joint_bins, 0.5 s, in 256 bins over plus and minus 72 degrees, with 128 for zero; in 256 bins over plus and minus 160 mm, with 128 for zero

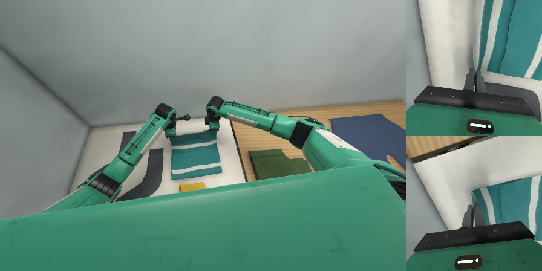R joints 49 28 -72 85 51 -81 -31, 593 -133 895, 6 0 -100, -99 8 -6, 6. L joints 31 12 -43 84 27 -95 126, 590 88 892, 8 -1 -100, -99 8 -8, 4. Torso joints 833. Base. Camera 124 -10 1610, 52 -8 -85, -14 -99 0

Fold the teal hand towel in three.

121 141 124 170 105 121 155 16 111 140 124 170 115 124 143 0 128 128 128 128
